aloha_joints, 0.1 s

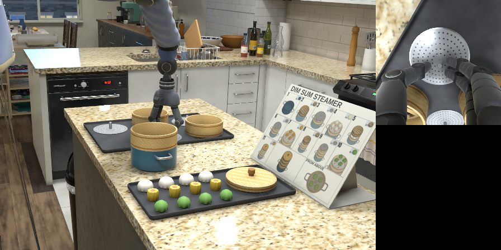R joints 91 15 -118 93 -62 -1 28, 745 2 29, 0 0 -100, -75 66 0, 29, tips 0 -27 176, 15 25 178, -15 25 178. Torso joints 914. Base. Camera 501 -1705 583, 18 94 -29, 98 -18 3
[1.582, 0.269, -2.067, 1.616, -1.081, -0.015, 0.487, 0.19, 0.000, -0.027, 0.176, 0.015, 0.025, 0.178, -0.015, 0.025, 0.178, 0.914, 0.000, 0.000, 0.000]

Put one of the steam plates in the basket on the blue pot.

[1.587, 0.268, -2.066, 1.627, -1.087, -0.023, 0.497, 0.13, 0.000, -0.023, 0.176, 0.015, 0.021, 0.178, -0.015, 0.020, 0.178, 0.914, 0.000, 0.000, 0.000]
